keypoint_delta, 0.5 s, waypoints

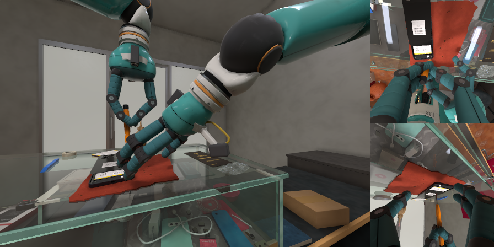R -67 67 240, -64 69 34, -47 0 -88, 85, tips 0 -51 145, 12 51 147, -12 51 147. L -109 -7 258, -2 100 -1, 91 2 41, 0, tips 0 3 143, 12 -5 145, -12 -4 145. Base. Head -22 0. Camera 114, 0 0 100, 100 0 0

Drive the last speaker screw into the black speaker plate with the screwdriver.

R500500500498500496502500504t500499500i500500500m500500500 L492502503488501509521501486t500498499i500502499m500500499 B500500500
